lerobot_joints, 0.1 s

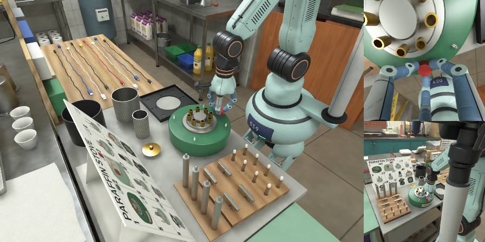R joints 6 -7 136 2 41 135, 275 -29 92, 0 1 -100, -80 -60 0, 26, tips 0 -20 146, 20 7 146, -16 14 146. Torso joints 216. Base. Camera 789 478 627, -43 -64 -64, -83 56 0
{"j1.pos": 6.2, "j2.pos": -6.6, "j3.pos": 135.9, "j4.pos": 2.1, "j5.pos": 41.0, "j6.pos": 135.4, "grip.pos": 18, "thumb_x.pos": 0.0, "thumb_y.pos": -20.4, "thumb_z.pos": 146.4, "index_x.pos": 20.2, "index_y.pos": 7.3, "index_z.pos": 145.7, "middle_x.pos": -15.9, "middle_y.pos": 13.6, "middle_z.pos": 146.3, "t1.pos": 215.5, "forward.pos": 0.0, "left.pos": 0.0, "turn_left.pos": 0.0}

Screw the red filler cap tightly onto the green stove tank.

{"j1.pos": 6.2, "j2.pos": -7.0, "j3.pos": 135.8, "j4.pos": 2.1, "j5.pos": 41.4, "j6.pos": 135.6, "grip.pos": 22, "thumb_x.pos": 0.0, "thumb_y.pos": -22.2, "thumb_z.pos": 146.0, "index_x.pos": 22.6, "index_y.pos": 9.2, "index_z.pos": 145.5, "middle_x.pos": -18.1, "middle_y.pos": 13.7, "middle_z.pos": 145.9, "t1.pos": 215.5, "forward.pos": 0.1, "left.pos": 0.1, "turn_left.pos": 0.0}
